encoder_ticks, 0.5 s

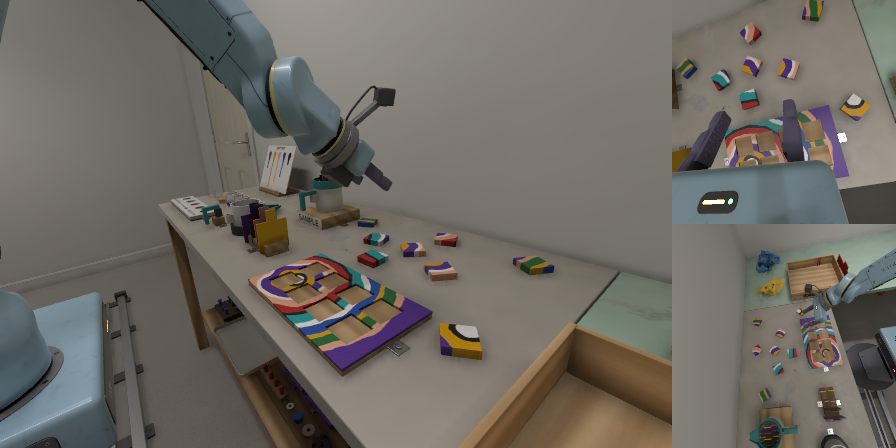R joints 17 20 -5 121 126 20 34, 588 -160 209, 77 -8 -64, -10 -99 0, 65. Torso joints 483. Camera 252 -495 302, 56 77 -32, 79 -60 -6
2239,2280,1993,3430,3483,2274,2431,65,483

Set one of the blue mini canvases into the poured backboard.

2279,2386,2048,3234,3472,2144,2568,65,483
